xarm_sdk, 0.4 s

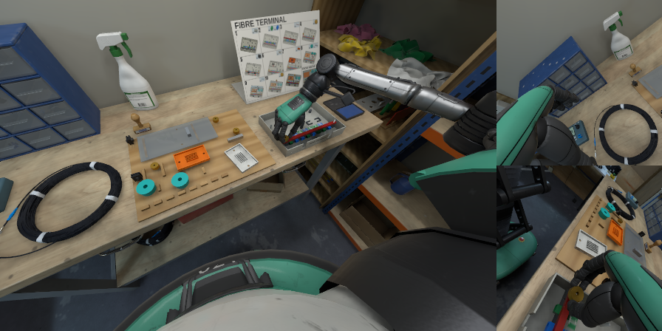R 442 -277 956, 0 0 -100, -18 98 0, 20, tips 15 30 124, 24 63 125, 6 66 126, -10 40 66, -21 39 60. L 361 378 1301, 0 -1 -100, -99 -16 0, 96, tips 15 12 123, 21 -106 124, 4 -106 125, -13 -107 122, -28 -104 102. Base. Head -18 52. Camera 95 -23 1364, 54 -19 -82, -30 -95 2
right.set_servo_cartesian([441.7, -276.8, 956.3, -180.0, -0.2, -169.8])
right.set_gripper_position(174)
right.move_thumb(14.7, 29.8, 124.1)
right.move_index(23.8, 62.8, 124.9)
right.move_middle(6.4, 65.9, 126.1)
right.move_ring(-10.0, 40.1, 66.0)
right.move_little(-21.4, 39.1, 59.5)
left.set_servo_cartesian([361.0, 377.9, 1301.3, 180.0, -0.4, -80.6])
left.set_gripper_position(850)
left.move_thumb(15.1, 12.0, 123.1)
left.move_index(21.1, -105.7, 124.2)
left.move_middle(4.0, -106.2, 125.3)
left.move_ring(-12.5, -106.9, 121.5)
left.move_little(-28.1, -104.4, 102.2)
base.move(0.0, 0.0, 0.0)
head.move(-17.6, 51.9)

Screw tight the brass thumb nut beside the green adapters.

right.set_servo_cartesian([441.3, -274.9, 957.1, -180.1, -0.5, -217.3])
right.set_gripper_position(15)
right.move_thumb(15.8, 40.9, 121.3)
right.move_index(22.8, 55.9, 123.5)
right.move_middle(5.5, 58.8, 122.6)
right.move_ring(-10.1, 40.0, 61.6)
right.move_little(-20.4, 39.6, 55.6)
left.set_servo_cartesian([361.0, 377.9, 1301.5, 180.0, -0.4, -80.6])
base.move(-0.1, -0.1, 0.0)
